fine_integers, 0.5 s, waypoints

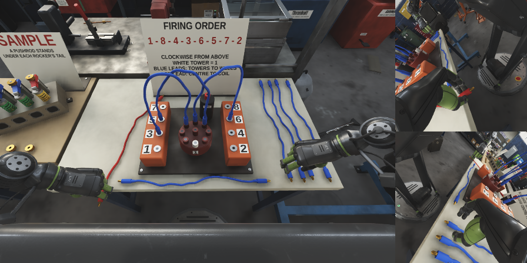R 279 -320 911, 1 -1 -100, 0 100 -1, 40, tips 15 19 124, 24 74 125, 6 74 125, -10 40 66, -21 39 59. L 204 306 879, 1 0 -100, -1 100 0, 9, tips 15 -31 124, 24 -55 125, 6 -55 126, -10 -41 58, -21 -40 52. Base. Head 0 57. Camera 90 0 1429, 54 0 -84, 0 -100 0
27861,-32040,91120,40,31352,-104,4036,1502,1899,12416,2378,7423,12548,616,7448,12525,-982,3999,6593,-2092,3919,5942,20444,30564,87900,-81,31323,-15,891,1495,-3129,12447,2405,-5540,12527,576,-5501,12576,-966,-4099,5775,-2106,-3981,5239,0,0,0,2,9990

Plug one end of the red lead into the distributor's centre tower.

27872,-32022,91117,40,31362,-108,4038,1504,1929,12401,2393,7485,12512,619,7440,12522,-989,3990,6589,-2060,3917,5940,19881,30555,87932,-218,31411,-15,0,1597,-4423,12056,2276,-4963,12334,541,-4798,12253,-1065,-4213,5645,-2100,-4094,5115,12,11,3,-1,9990
